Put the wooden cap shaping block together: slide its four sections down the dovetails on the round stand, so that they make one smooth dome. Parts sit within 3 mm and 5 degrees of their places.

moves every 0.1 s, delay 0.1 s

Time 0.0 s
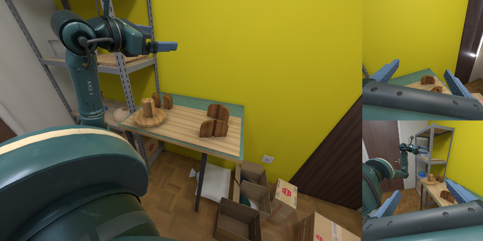C534 R577526271428508569566474571110e607592206 L491505367568506573569530434110e433574334 E546535

hold
B501501501
B502503503
B504507506
B506511509
B509514512
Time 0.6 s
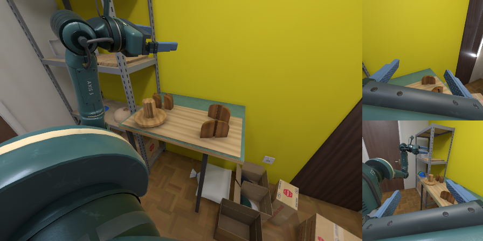C534 R577526271428507569566474571110e607592207 L491505367568506573569530434110e433574335 E546535

B511517515
B513520518
B514524520
B516527522
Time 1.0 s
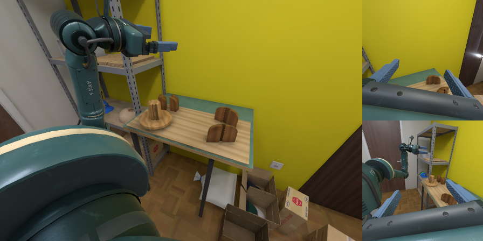C534 R577526271428507569566474571110e606592208 L491505367568506573569530434110e432574335 E546535

B518530525
B519532528
B520534529
B521536530
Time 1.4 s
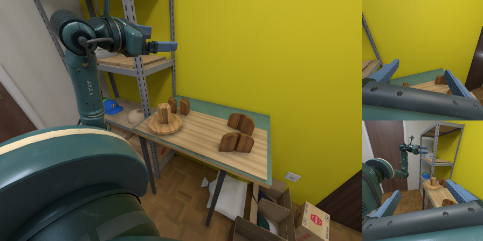C534 R577526271428508569566474571110e606592209 L491505367568507573569530434110e432574335 E546535

B522537532
B523539534
B524540535
B525542535
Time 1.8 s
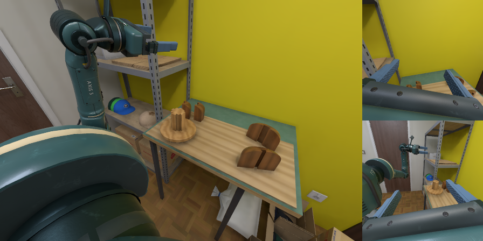C534 R577526271428507569566474571110e606592210 L491505367568506573569530434110e431574336 E546535

B525541535
B524542535
B524541536
B524541535
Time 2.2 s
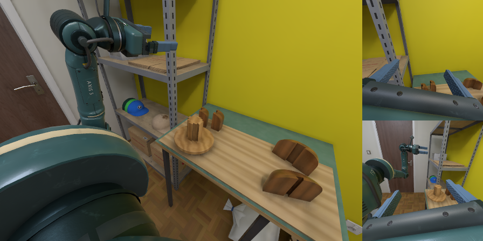C534 R577526271428507569566474571110e607592206 L491505367568506573569530434110e433574334 E546535

B524541535
B523540533
B522537532
B522536531
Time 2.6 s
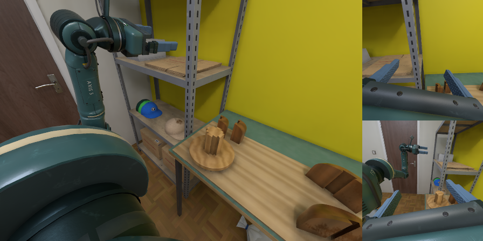C534 R577526271428508569566474571110e607592209 L491505367568506573569530434110e432574335 E546535

B520534529
B519532527
B518530526
B517527524
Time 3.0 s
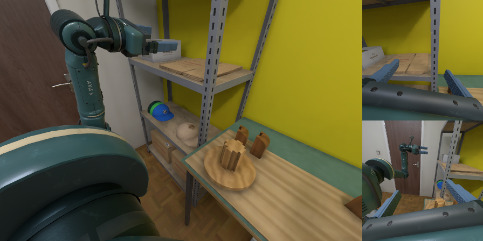C534 R577526271428508569566474571110e607592209 L491505367568506573569530434110e432574335 E546535

B514524521
B512520518
B511518515
B509514512
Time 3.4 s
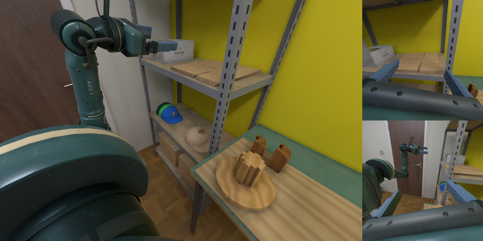C534 R577526271428508569566474571110e607592207 L491505367568506573569530434110e433574335 E546535

B507511509
B505507507
B503504503
hold
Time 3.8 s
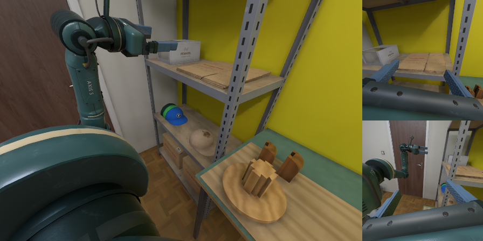C534 R577526271428508569566474571110e607592206 L491505367568506573569530434110e433574334 E546535

hold
hold
hold
hold
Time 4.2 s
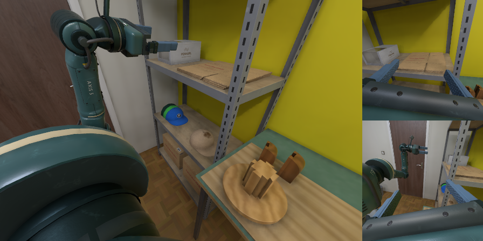C534 R577526271428508569566474571110e607592206 L491505367568506573569530434110e433574334 E546535

E492501
E470502
E438505
E404508
E375510
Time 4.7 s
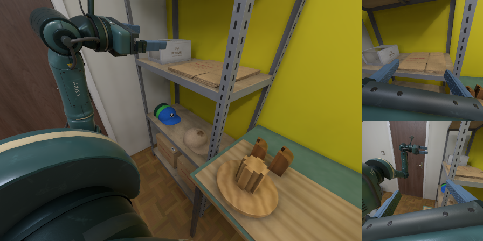C534 R572526278422508562559474577110e608592216 L477505365560506580575530441110e423574326 E540535

E356512
E348512
E353512
E370510
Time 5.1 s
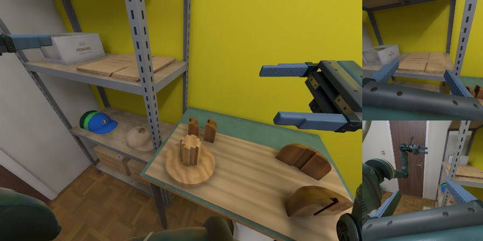C537 R529525309400508503501474597110e595590280 L401504322501506600595530497110e381573259 E503538

E398508
E433506
hold
hold
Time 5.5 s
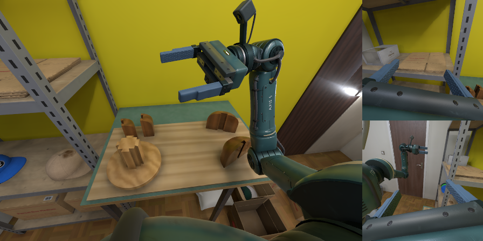C539 R494524312408508462462474589110e566590313 L371503272460506591588530536110e379572206 E479540

hold
hold
hold
hold
R497509506500502498500 L509507508499502499500
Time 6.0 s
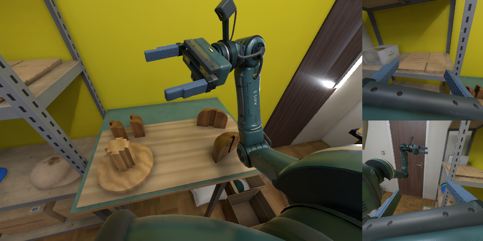C539 R492524312409508460459474587110e563590315 L370503268457506590587530539110e379572202 E478540

R494519513499504496500 L520514518497504498500
R493532519498507492500 L531523528494506497500
R493541522498511488500 L538528533492509496500
R495547522498513485500 L542532534491511495500
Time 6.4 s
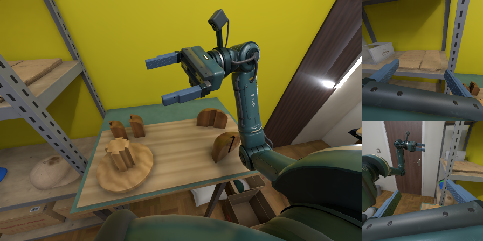C539 R490534317407514466464479591110e568592311 L379510276463513592590529532110e379571202 E478540

R497550521496515484500e521508487 L543532535490511495496
R500552519495515483500e521508485 L544532536490512495500
R504551516495515483500e520506485 L543531535490512496496
R506547514495514484500 L542532534489512496500e492479514
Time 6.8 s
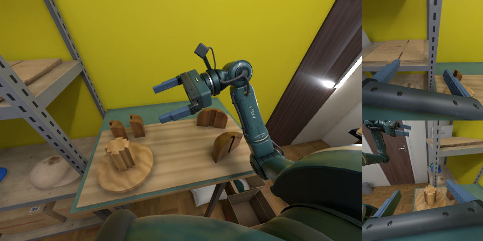C539 R489554326408535484480490597110e577596306 L397523291480528594596525513103e376564201 E478540

R507542511494513487500 L540531533489512497496e495491532
R505536507495509491500 L540531535488513497500e499504548
R503529502497505494500 L540532535488514498496e506510555
R501518500 L541533536487515499500
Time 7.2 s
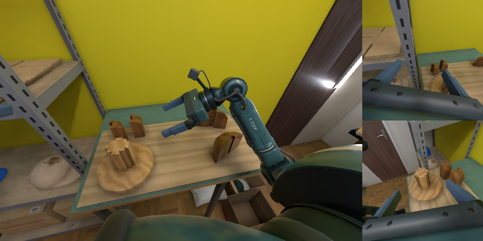C539 R491571329413549495494500600110e582598300 L413537305497544590598521493095e376563219 E478540

L539533535486515500496
L538535535485516500500
L536536535484516501494
L533536535483517503500
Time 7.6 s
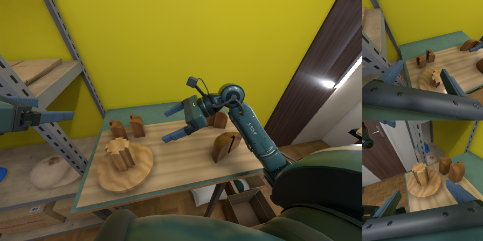C539 R491574329414550496495500600110e582599299 L429552320515562577593516468087e382567239 E478540

L529537535482519504494
L522539537480521506500
L515540539480522508497
L504537539481522510500
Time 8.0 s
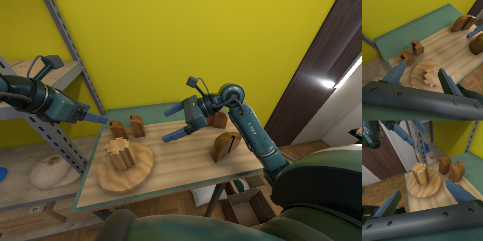C539 R491574329414550496495500600110e582599299 L439568335528581551580510441076e392565258 E478540

L494535538482522511500
L484530534485519511500
L478525531488517511500
L475521528490514510500
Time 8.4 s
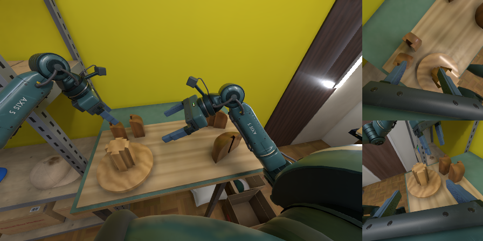C539 R491574329414550496495500600110e582599299 L436582350525594521558502419076e405555273 E478540

L477516525494510507500
L481512522497506505500
L488506513
L495502505500500501500
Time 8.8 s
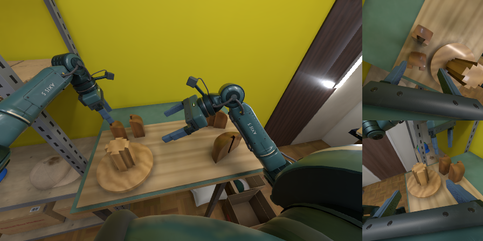C539 R491574329414550496495500600110e582599299 L427588360519598509547499412076e417548281 E478540

hold
hold
L498509501501499500500
L497518501500498501500
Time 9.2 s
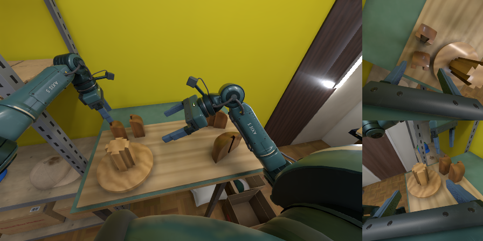C539 R491574329414550496495500600110e582599299 L427588360518598510547500412076e416548281 E478540

L498525502500498501500
L500527503500498500500
L502528503
L504526503
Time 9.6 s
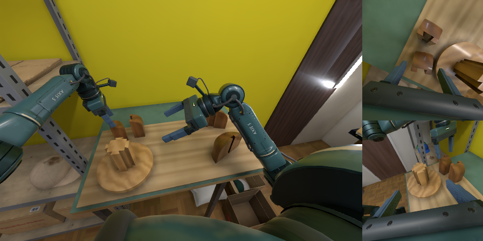C539 R491574329414550496495500600110e582599299 L426599361517598510550500413076e418553281 E478540

L505521502
L503516502
L501509501
hold
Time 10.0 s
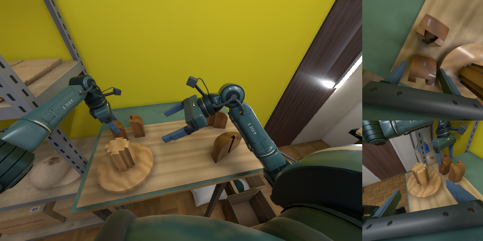C539 R491574329414550496495500600110e582599299 L427607362517598510550500413076e420555282 E478540

hold
hold
L500499500500500500460
L500499500500500500460
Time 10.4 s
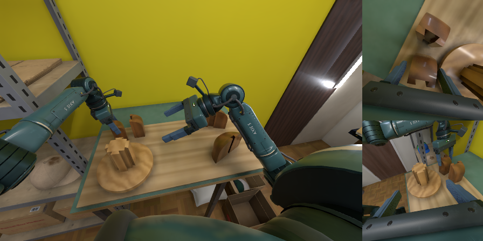C539 R491574329414550496495500600110e582599299 L427607362517598510550500413071e420555282 E478540

L500500500500500500460
L500500500500500500460
L500500500500500500460
L500500500500500500490
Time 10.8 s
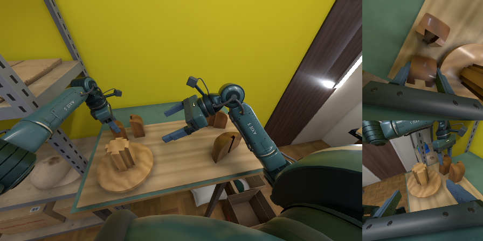C539 R491574329414550496495500600110e582599299 L427607362517598510550500413056e420555282 E478540

L500496500500500500490
L500489500500500500490
L500483501
L500481500
L500485500
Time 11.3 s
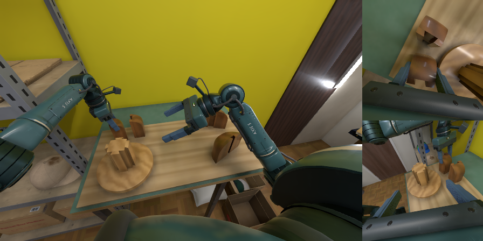C539 R491574329414550496495500600110e582599299 L427602362517598510550500413056e419553282 E478540

L500492500
L500498500
hold
hold
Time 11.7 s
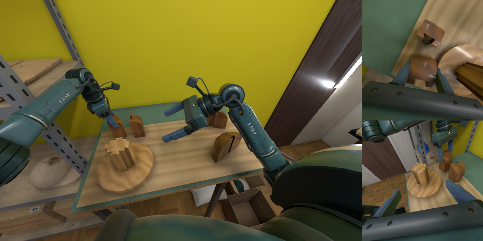C539 R491574329414550496495500600110e582599299 L427600362517598510550500413056e419552282 E478540

L502492496500497500500
L504485493500493500500e488506492
L505479490501486500500
L507478488500479500500
